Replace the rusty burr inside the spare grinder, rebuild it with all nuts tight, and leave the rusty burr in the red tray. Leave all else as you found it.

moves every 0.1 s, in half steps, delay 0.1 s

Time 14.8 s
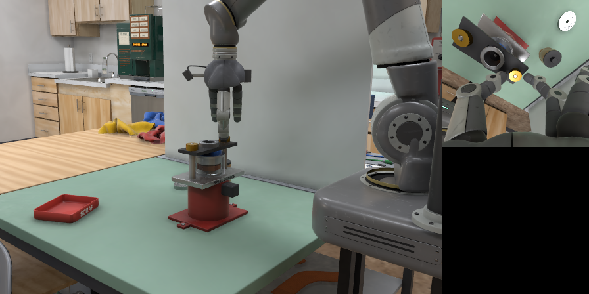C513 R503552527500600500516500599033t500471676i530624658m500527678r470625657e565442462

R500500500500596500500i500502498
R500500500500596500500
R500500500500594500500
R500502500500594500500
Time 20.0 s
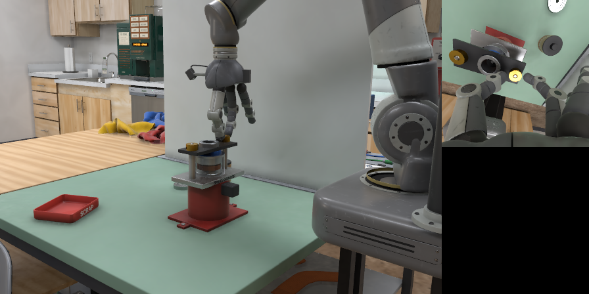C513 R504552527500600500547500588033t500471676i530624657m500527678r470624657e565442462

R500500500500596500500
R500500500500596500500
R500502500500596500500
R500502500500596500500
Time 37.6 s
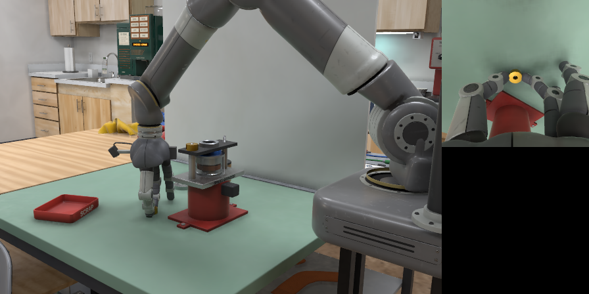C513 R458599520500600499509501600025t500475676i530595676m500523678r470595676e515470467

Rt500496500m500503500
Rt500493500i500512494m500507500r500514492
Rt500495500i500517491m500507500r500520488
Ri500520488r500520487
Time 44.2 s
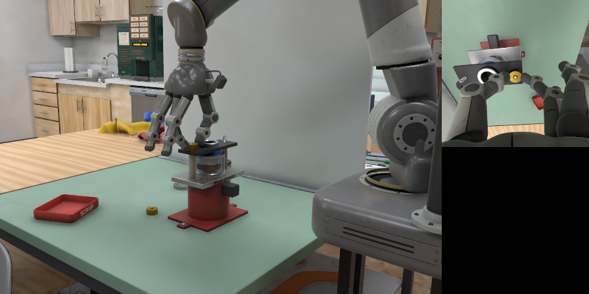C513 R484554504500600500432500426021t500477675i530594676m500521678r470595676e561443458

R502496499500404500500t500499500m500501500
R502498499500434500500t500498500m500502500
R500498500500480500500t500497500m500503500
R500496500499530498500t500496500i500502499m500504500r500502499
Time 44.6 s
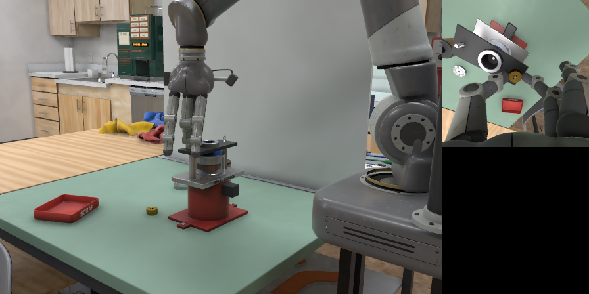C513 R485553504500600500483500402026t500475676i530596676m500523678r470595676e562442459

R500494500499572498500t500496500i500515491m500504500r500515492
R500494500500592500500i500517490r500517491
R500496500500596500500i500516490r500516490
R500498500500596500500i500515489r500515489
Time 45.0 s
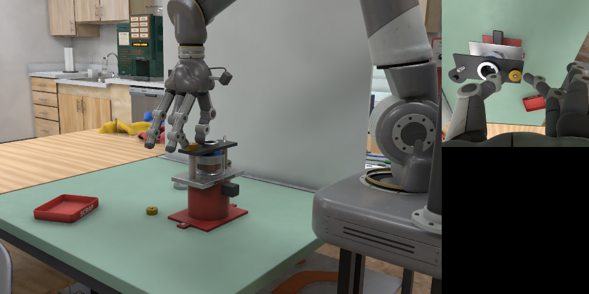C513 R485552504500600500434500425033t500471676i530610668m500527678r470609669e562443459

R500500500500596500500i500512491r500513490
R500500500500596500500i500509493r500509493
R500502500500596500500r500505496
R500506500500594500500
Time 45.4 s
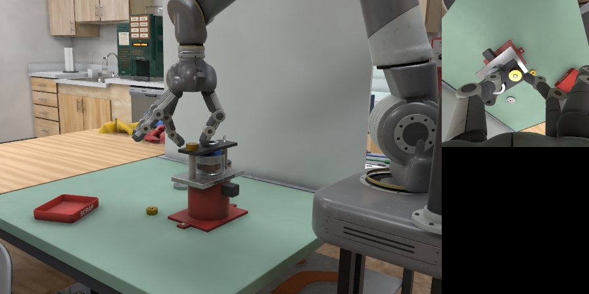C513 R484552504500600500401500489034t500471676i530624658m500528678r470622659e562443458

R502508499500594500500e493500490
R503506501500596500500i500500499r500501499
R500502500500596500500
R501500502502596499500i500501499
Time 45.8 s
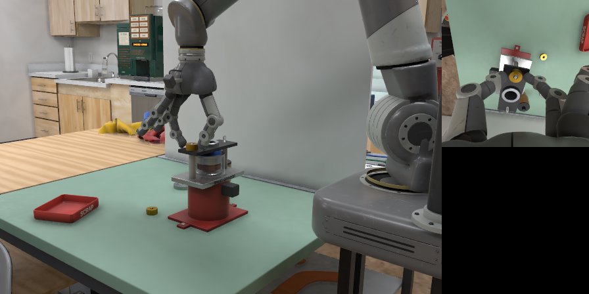C513 R485554504500600499419500559034t500471676i530623659m500528678r470624657e560443457

R500500500502594499500i500503497
R499502498500594500500t500505500m500494500
R499502498500596500500
R501500502500592500500t500505500m500494500
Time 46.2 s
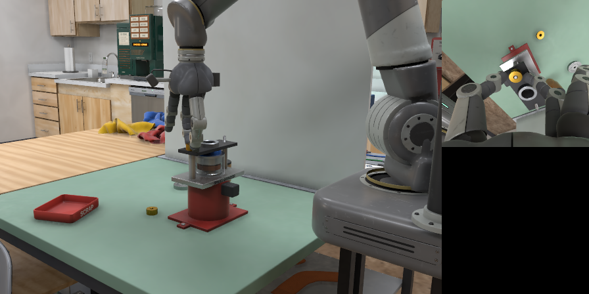C513 R484554504500600500480500598030t500472676i530621660m500525678r470625657e560443456

R500498500500558500500t500501500m500498499
R500500500500520500500t500508497i500502498m500486494r500497503
R500500500t500517493i500499501m500473488r500493506
Rt500522491i500495504m500467484r500493506
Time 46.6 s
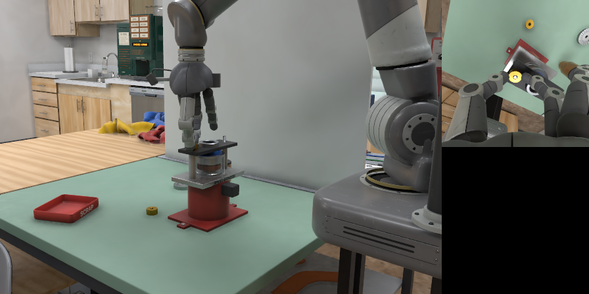C513 R485554504500600500516500599023t500475675i530620661m500521677r470623658e559443455

R500498500500494500500t500522490i500493505m500466483r500492506
R499498498500462500500t500523490i500492506m500465483r500492506
R499498498500424500500t500522491i500492505m500466484r500492506
R500496500500406500500i500492505r500492505
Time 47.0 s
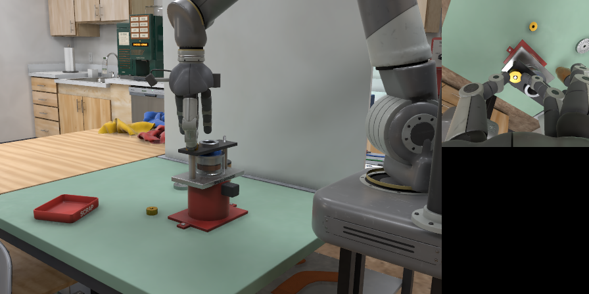C513 R485554504501600500495500600020t500477675i530612667m500520677r470614666e559443456

R500496500500404500500r500492505
R500498500498404501500t500521492i500493504r500492505
R502498499498402501500t500520492i500494503m500467485r500492505
R502498499500402500500i500495503m500468485r500492504
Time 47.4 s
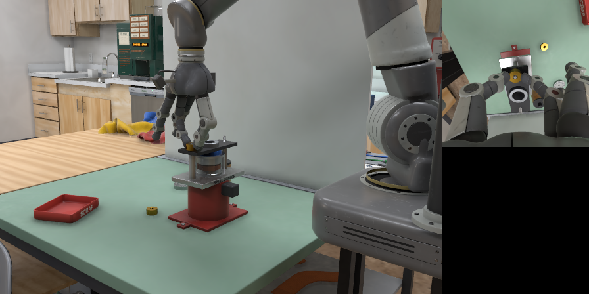C513 R485554504500600500429501570020t500477675i530603672m500520677r470604672e560443457

R501498497500404500500t500519492i500496502m500469486
R500498500500404500500t500518493i500496502m500470487r500496502
R502498499500404500500i500498501m500471487r500496501
R502498499500404500500i500498501r500497501e501500497
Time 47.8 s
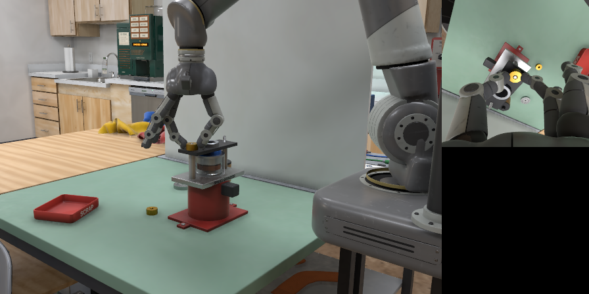C513 R484554504500600500400500503020t500477675i530598675m500521677r470597675e561443458

R502498499500404500500t500517493i500498501
R502498499500402500500
R502498499500402500500
R502498499500404500500
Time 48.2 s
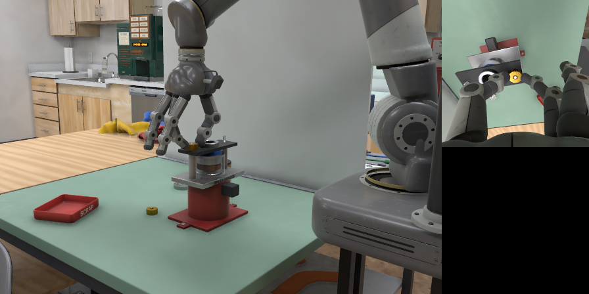C513 R484554504500600500425500434020t500477675i530597676m500521677r470595676e561443458

R502498499500404500500
R500498500499404498500t500512496m500480492
R500498500499402498500t500504499m500494498
R502498499500404500500t500499500m500501500
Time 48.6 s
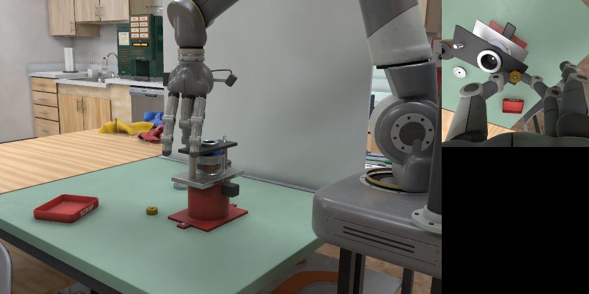C513 R484554504501600500489500401021t500477675i530596676m500521677r470595676e562443459

R502498499500436500500t500498500m500502500
R500498500500480500500t500497500m500503500
R500496500500530500500
R500492500500572500500t500498500m500502500
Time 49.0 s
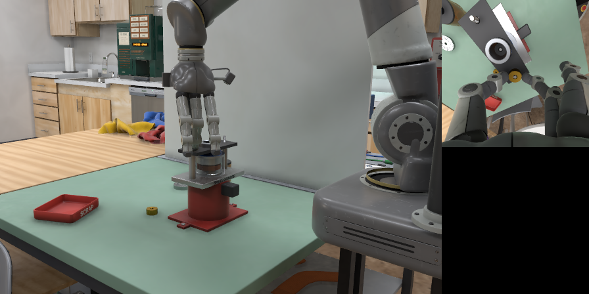C513 R484553504501600500523500403027t500473675i530596676m500524678r470595676e562442460

R501492502500592500500i500511494m500503500r500511494
R501496502500596500500i500517490r500520489
R500500500500596500500t500499500i500520487r500520488
R500500500500596500500t500499500i500515489r500515490
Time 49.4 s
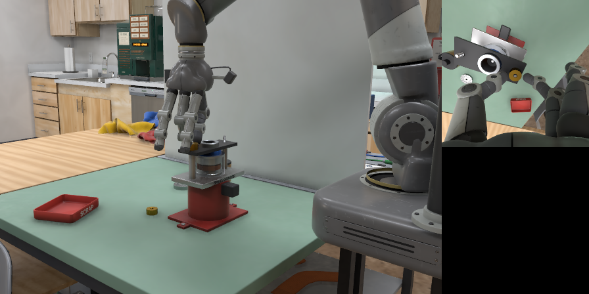C513 R485552504500600500456500410032t500472676i530608670m500527678r470608669e562442459

R500500500500596500500t500499500i500512490r500511491
R500500500500596500500t500499500i500508493r500508494
R500502500500594500500r500506496e494500489
R500502500500594500500i500503498r500504497
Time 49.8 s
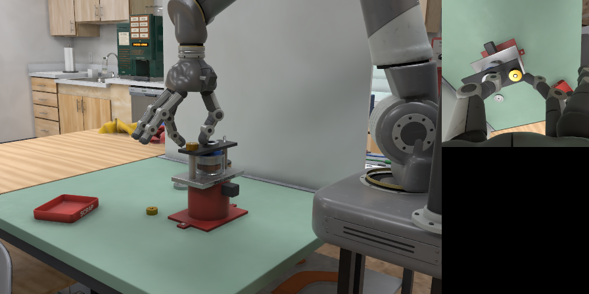C513 R485552504500600500407500464033t500471676i530622658m500527678r470622659e562442459

R501504497500596500500
R503506501500596500500
R500506500500596500500
R500504500500596500500
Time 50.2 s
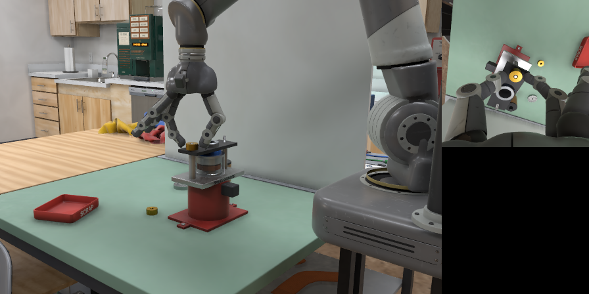C513 R485553504500600500407500536033t500471676i530625657m500527678r470625657e561442457

R500502500500594500500
R500500500500596500500
R500500500500596500500t500503500m500497500
R499500498500594500500t500504500m500496500
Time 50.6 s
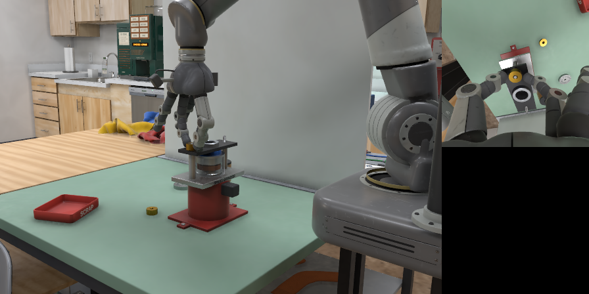C513 R484554504500600500456500590033t500471676i530625657m500527678r470625657e560443457

R500500500500594500500t500504500m500496500
R500500500500574500500t500504500m500496500
R500500500500536500500t500501500m500499500
Rt500508498i500497502m500487496r500497503
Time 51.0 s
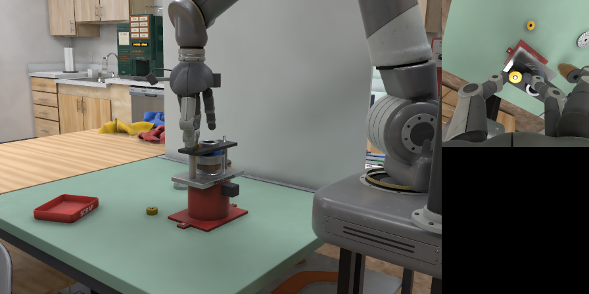C513 R484554504500600500515500599025t500475676i530625657m500523678r470625657e560443456

Rt500518493i500494505m500472488r500493506
Rt500526488i500493506m500460479
Rt500523490i500492506m500465482r500492506
R502500499500492500500t500521492i500492506m500468485r500492506
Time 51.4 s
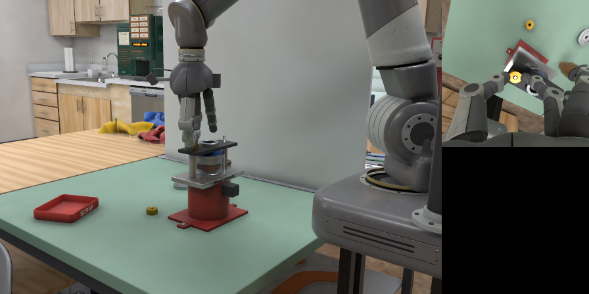C513 R484554504500600500515500599020t500478675i530619662m500520677r470619662e560443456

R502498499500458500500t500519493i500492506m500469486r500492506
R500498500500422500500i500492505m500470487r500492505
R500498500500406500500t500518493i500492505m500471487r500492505
R502498499500402500500t500517494i500492505m500472488r500492505
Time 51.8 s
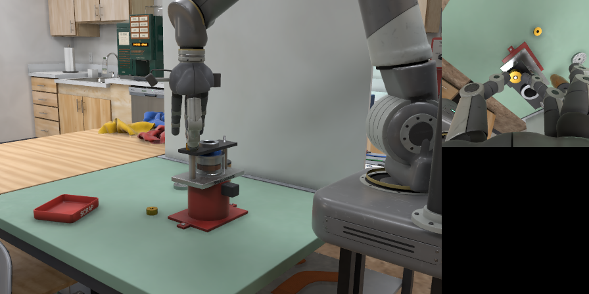C513 R484554504500600500475500597020t500478675i530609669m500521677r470609669e560443456

R500498500500402500500t500516494i500492505m500474489r500492505
R500498500500404500500t500515494i500492504r500492504
R500500500500404500500m500475490r500495502
R500500500500404500500t500514495i500496502m500476490r500497501e499500498
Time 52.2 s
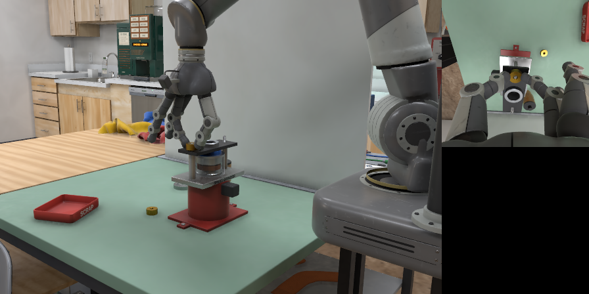C513 R484554504500600500416500554020t500478675i530599674m500521677r470599674e561443458

R500498500500402500500i500496501r500496501
R500500500500402500500
R500500500500404500500i500498501m500477491
R500498500500404500500
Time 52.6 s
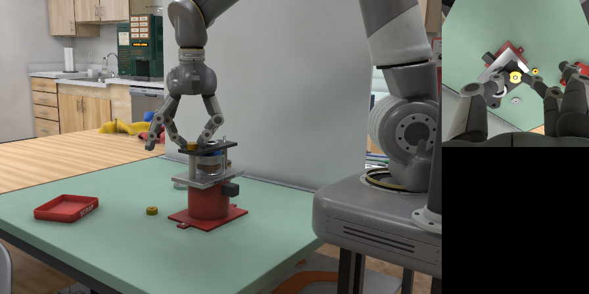C513 R485554504500600500402500482020t500477675i530594676m500521677r470595676e561443458

R500498500500404500500
R500500500500402500500t500514495m500478491
R500500500500402500500
R500500500500404500500
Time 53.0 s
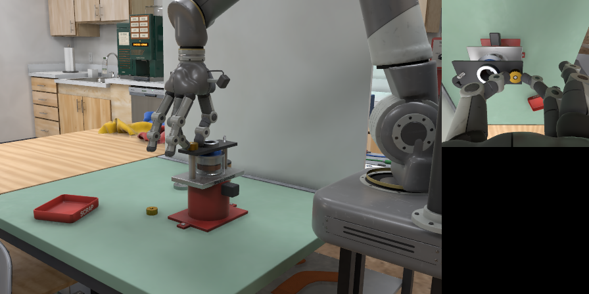C513 R485554504500600500440500420020t500477675i530595676m500521678r470594676e562442459

R500500500500404500500t500509497m500486495
R500498500500402500500t500502499m500496499
R500500500500406500500t500499500m500501500
R500500500500440500500t500498500m500502500
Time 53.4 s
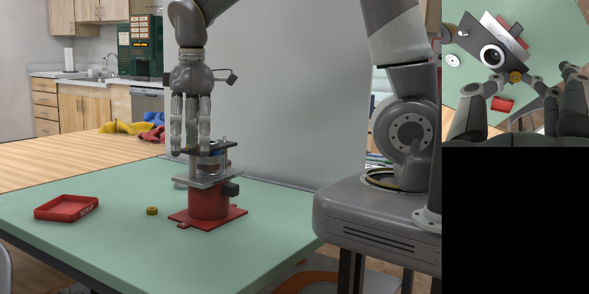C513 R485553504500600500510500400022t500476675i530595676m500521678r470594676e562442460

R500500500500484500500t500497500m500503500
R500496500500534500500t500496500m500504500
R502492499500576500500i500502499r500502499
R502492499500594500500i500512493r500512494
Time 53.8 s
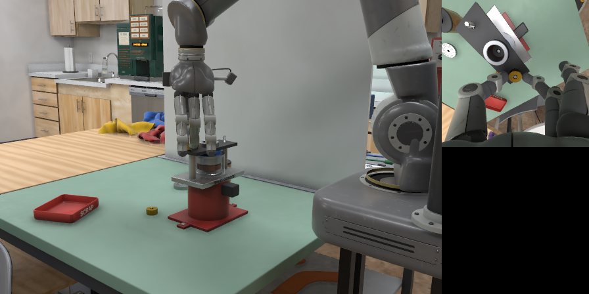C513 R484553504500600500508500400029t500473676i530595676m500525678r470594676e563442460

R500496500500596500500t500498500i500517491r500516491
R498500501499596498500i500517490m500501500r500521488
R500502500499596498500i500516489r500515491e493502490
R500500500500596500500i500513490r500511492
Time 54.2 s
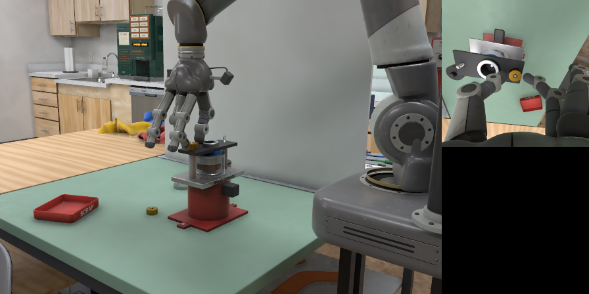C513 R484552504501600500438500421033t500471676i530612667m500527678r470614666e562442459

R501500497500594500500i500510492r500508494
R501500502500596500500i500506495r500506495
R501502502500596500500
R500504500500596500500
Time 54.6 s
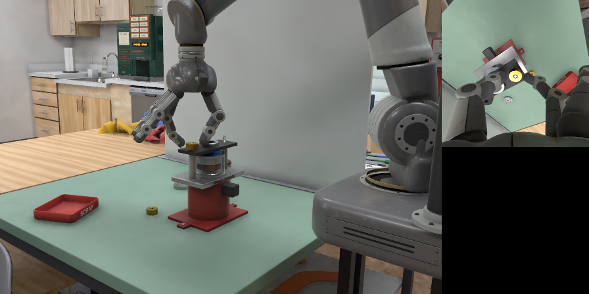C513 R484552504500600499401500483033t500471676i530623658m500527678r470624658e561443458

R502506499500596500500i500501499
R500506500502596499500
R500504500502594499500
R499502498500594500500
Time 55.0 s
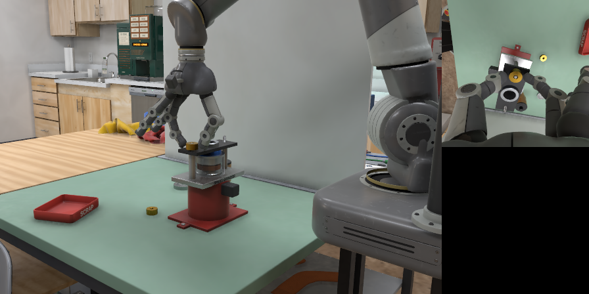C513 R485554504501600500416501554033t500471676i530624657m500527678r470624657e561443457

R500500500500596500500
R500500500500596500500t500504500m500496500
R500500500500594500500m500495500
R502502499500594500500t500504500m500495500
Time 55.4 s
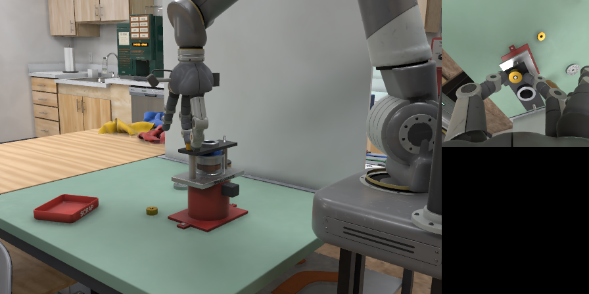C513 R484554504501600500474501597031t500472676i530625657m500526678r470624657e560443457

R500500500500570500500t500504500m500496500e495500491
R500500500500530500500t500502499m500495498
Rt500513496i500495504m500479492r500497503
Rt500522491i500493506m500464483r500493506
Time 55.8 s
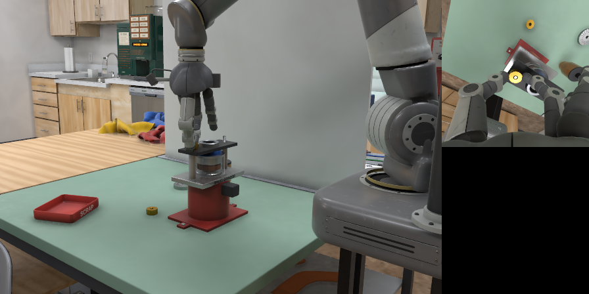C513 R485554504500600499515500599025t500475675i530624657m500523678r470624657e559443455

Rt500524489i500492506m500462480r500493506
R499498498500474500500t500525489i500492506m500463481r500492506
R499498498500434500500t500523491i500492506m500465483r500492506
R500496500500410500500t500521492i500492505m500466484r500492506
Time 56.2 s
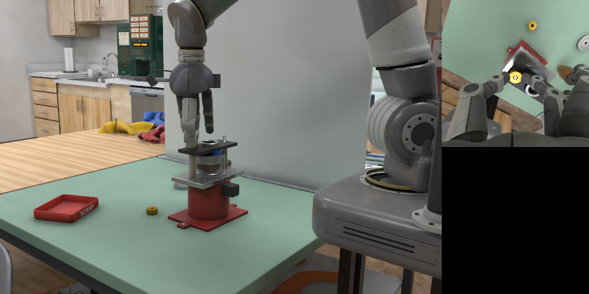C513 R485554504501600500500500600021t500477675i530615664m500521677r470616665e559443456

R499496498500402500500i500492505m500467485r500492505
R499498498498402501500t500520492i500492505m500468485r500492505
R500498500498404501500i500492505m500469486
R499498498500404500500t500518493i500492504m500470487r500494504
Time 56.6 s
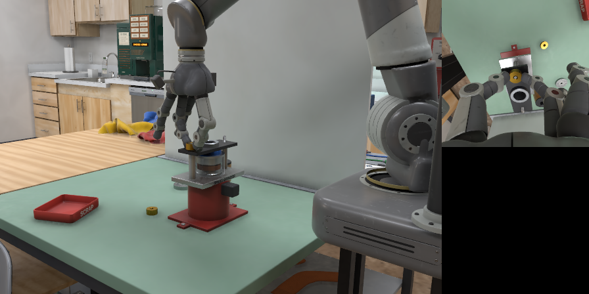C513 R485554504500600500432501574021t500477675i530606670m500521678r470606671e560443457

R499498498500404500500i500492504r500495503
R499498498498404501500i500493504m500471487
R499498498498404501500r500499500
R501498497500402500500t500517493r500499500
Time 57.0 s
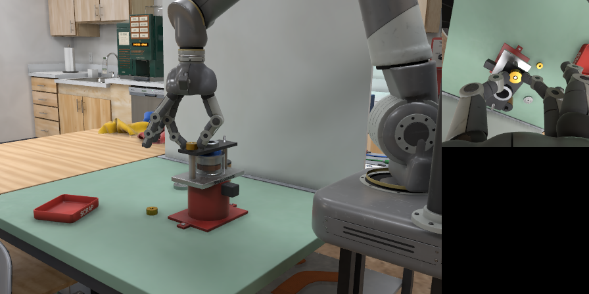C513 R484554504500600500400500509021t500477675i530597675m500521678r470601674e561443458

R501498497500402500500m500472488r500499500
R501498497500402500500r500497501
R502498499500404500500
R502498499500404500500r500496502
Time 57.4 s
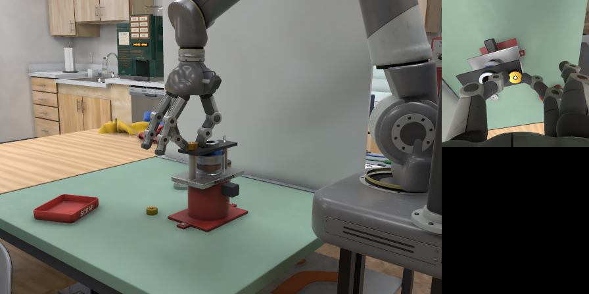C513 R484554504500600500421500438021t500476675i530595676m500521678r470598675e562443459

R501498497500404500500
R502498499500404500500t500515495m500476490
R502498499500404500500t500506498m500490497r500500499
R502498499500404500500t500499500m500501500r500502499e498500496
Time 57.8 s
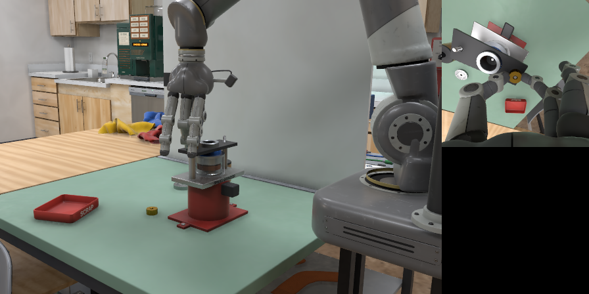C513 R484554504500600500484500401022t500476675i530595676m500521678r470595676e562442460

R502498499500424500500t500498500m500502500
Rt500497500m500503500
R500498500500514500500t500497500m500503500
R500494500500558500500
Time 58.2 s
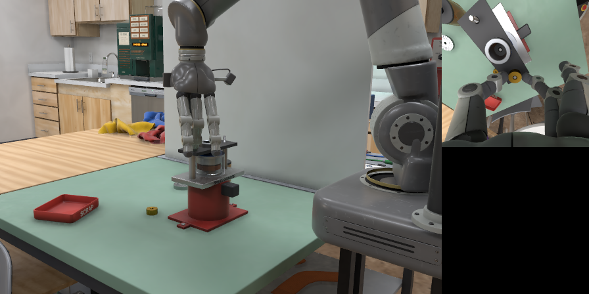C513 R485554504500600500525500403028t500473676i530595677m500524678r470598675e562442460

R500490500500586500500t500499500i500505497m500502500r500505497
R501494502500596500500i500517491m500502500r500515491
R501498502499598498500t500499500i500517490r500518489
R500500500499596498500i500516490r500518488
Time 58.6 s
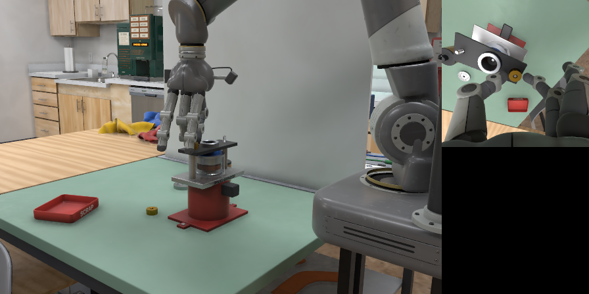C513 R485552504500600500461500408032t500471676i530605671m500526678r470606670e563442459

R500500500502596499500i500513490r500513490
R500500500502596499500i500512491r500509493
R500500500500596500500i500509493
R500502500500596500500r500503498
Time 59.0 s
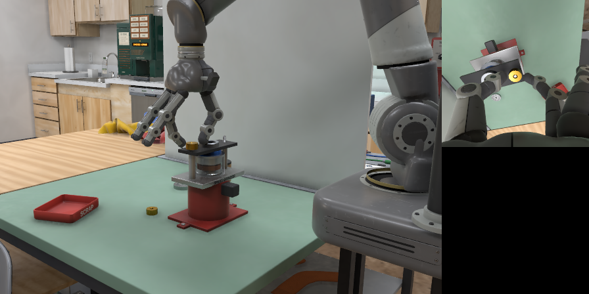C513 R484552504501600500409501458033t500471676i530622660m500527678r470623658e562442459

R502504499500596500500
R500506500500596500500
R500506500500596500500i500501499r500501499
R500504500500594500500r500502498
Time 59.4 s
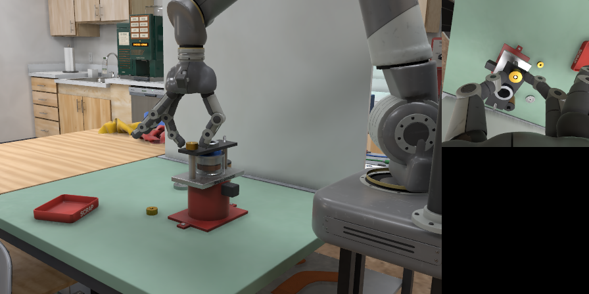C513 R484553504501600500405501531033t500471676i530624658m500527678r470623658e561443458

R502502499500594500500
R500502500500596500500e496500488
R500500500500596500500m500499500r500502498
R499500498502596499500t500505500m500495500
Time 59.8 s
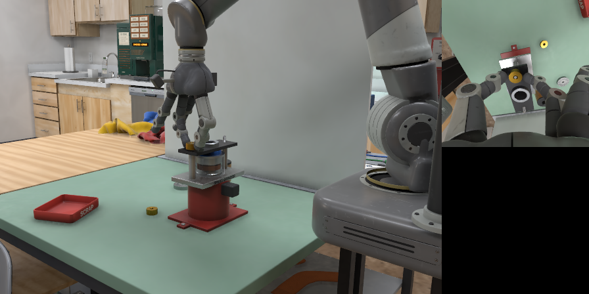C513 R485554504500600499450501587033t500471676i530623658m500527678r470623659e560443457

R501500502502596499500
R500500500500582500500m500495500
R500500500500546500500t500504500m500496500
Rt500504499i500501499m500492498r500502498
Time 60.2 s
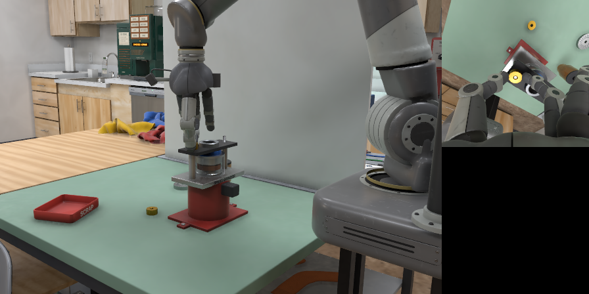C513 R485554504500600500513500599025t500475676i530623658m500523678r470622659e560443456

Rt500512496i500498502m500479492r500499501
Rt500518492i500494505m500470485r500495504
Rt500516494i500491507m500473488r500492507
Rt500515495i500491507m500476491r500491507
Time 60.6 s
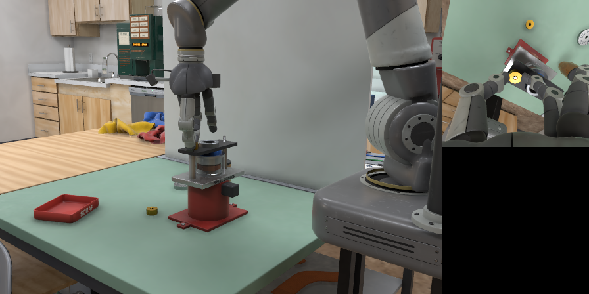C513 R484554504501600500515500599020t500477675i530619662m500520678r470619662e559443456

R502498499500470500500t500514495i500494505m500477491r500492506
R501498497500430500500i500497502r500492505
R502498499498408501500t500513495m500478491r500495503
R502498499498404501500t500512496i500498501m500479492r500496503
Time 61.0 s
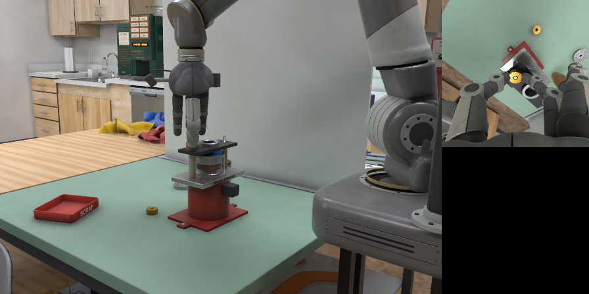C513 R484554504501600500480500598020t500477675i530609670m500521678r470608670e560443456

R500498500500404500500t500511496i500497502m500480492r500494503
R500498500500404500500i500497502r500496503
R502498499500402500500i500496502m500481493r500499500
R502498499500402500500i500499501m500482493r500499500
